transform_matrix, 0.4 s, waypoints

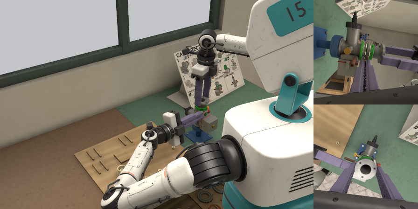R 544 -24 197, 0 0 -100, 55 -83 0, 57. L 504 1 149, 30 -95 0, 29 9 95, 3. Base. Camera -437 557 914, 78 -30 -55, -36 -93 1
right matrix: 0.835 0.551 -0.002 0.544 0.551 -0.835 0.002 -0.024 0.000 -0.003 -1.000 0.197; gripper: 0.057
left matrix: 0.907 0.293 0.304 0.504 0.289 0.094 -0.953 0.001 -0.308 0.951 0.000 0.149; gripper: 0.003
base: 0.000 0.000 0.000

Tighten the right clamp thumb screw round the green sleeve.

right matrix: 0.834 0.551 -0.001 0.544 0.551 -0.834 0.003 -0.025 0.001 -0.002 -1.000 0.197; gripper: 0.047
left matrix: 0.928 -0.223 0.298 0.498 0.290 -0.068 -0.954 -0.001 0.233 0.973 0.001 0.148; gripper: 0.000
